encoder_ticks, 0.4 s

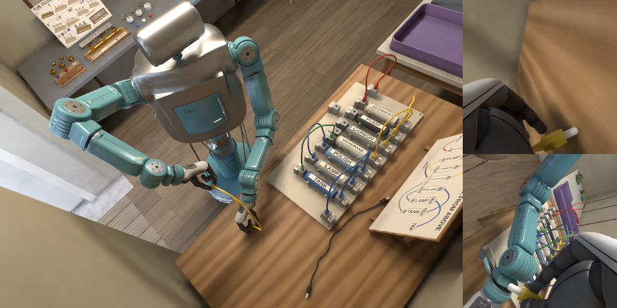R joints 138 19 -143 99 9 35 54, 472 -29 310, 40 25 -88, -53 85 0, 2, tips 17 35 124, 17 59 125, 6 45 63. L joints 33 5 -37 78 11 -48 -35, 586 46 32, 52 24 -82, -46 89 -4, 18, tips 15 -24 124, 15 -70 126, 6 -43 74. Torso joints 361. Base. Camera 861 110 1147, -50 -4 -87, 26 94 -20
3621,2270,425,3176,2156,2450,2659,2,17,35,124,17,59,125,6,45,63,2425,2110,1621,2939,2176,1502,1647,18,15,-24,124,15,-70,126,6,-43,74,361,0,0,2048

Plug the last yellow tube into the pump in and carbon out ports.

3620,2269,425,3175,2156,2449,2659,0,18,51,118,19,42,119,6,45,63,2442,2127,1603,2944,2221,1478,1648,18,15,-24,124,15,-70,126,6,-43,74,361,0,0,2048
